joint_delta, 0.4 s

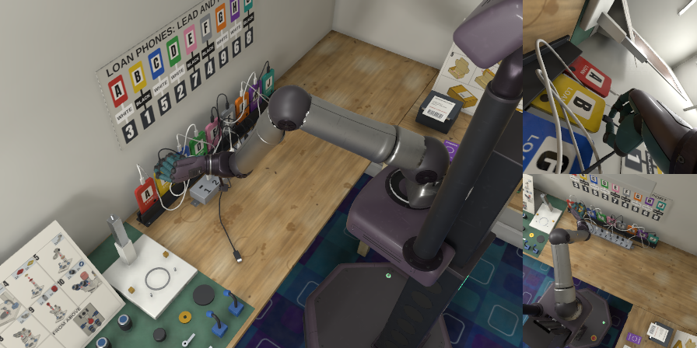R joints -38 67 -16 89 -16 -76 -66, 657 361 168, 98 21 4, -22 97 9, 1, tips 16 35 107, 18 58 108, 6 45 62, -10 43 56, -22 42 51. Torso joints 685. Base. Camera -175 811 1168, 45 -47 -76, -72 -69 0

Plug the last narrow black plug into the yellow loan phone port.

R493430496522462640571508t500494501i500505500m500500501r500500501l500500500
